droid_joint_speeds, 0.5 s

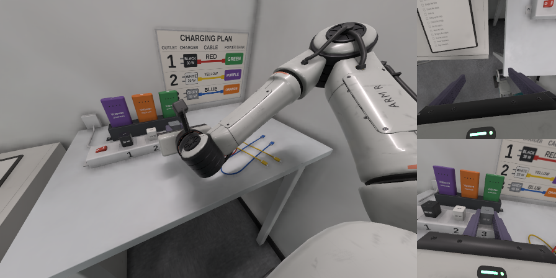R joints 125 34 -127 133 -152 85 120, 558 -170 55, 95 -12 -27, -12 -99 -1, 34. L joints 139 51 -106 95 -57 110 -134, 401 280 135, 0 0 -100, 0 -100 0, 128. Torso joints 152. Base. Head -32 34. Camera 145 -47 290, 70 -44 -56, -53 -85 0

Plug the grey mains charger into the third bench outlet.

[0.00, 0.00, 0.00, 0.00, -0.01, 0.00, 0.00, 0.59, 0.00, 0.00, 0.00, 0.00, 0.00, 0.00, 0.00, 0.00, 0.000, 0.000, 0.000, 0.000, 0.00, 0.00]
